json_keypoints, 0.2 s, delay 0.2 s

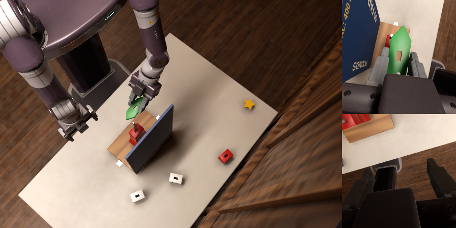R 359 -247 356, 0 0 -100, 0 -100 0, 94. L 421 -58 336, 9 -55 -83, -98 -18 1, 35. Base. Camera 775 -249 1487, -21 21 -96, 69 72 1
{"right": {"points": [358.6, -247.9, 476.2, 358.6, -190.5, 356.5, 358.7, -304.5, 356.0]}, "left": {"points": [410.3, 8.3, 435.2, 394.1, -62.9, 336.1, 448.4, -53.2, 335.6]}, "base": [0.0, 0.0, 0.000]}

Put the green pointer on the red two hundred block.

{"right": {"points": [359.0, -248.1, 476.0, 359.0, -190.6, 356.2, 359.1, -304.6, 355.7]}, "left": {"points": [438.3, -28.3, 424.8, 422.2, -98.9, 326.1, 470.6, -92.7, 325.8]}}
